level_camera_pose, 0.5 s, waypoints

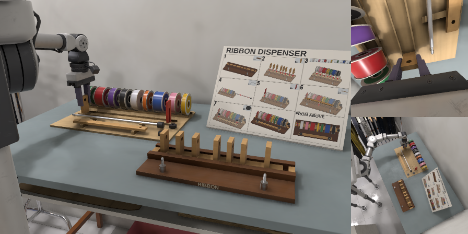R -363 324 1114, 0 100 0, -35 0 -94, 35. Base. Camera 383, -1 33 94, 100 2 0
R409581529500600500465500406035 B500500500

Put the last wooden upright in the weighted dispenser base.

R417561524500600500465500406029
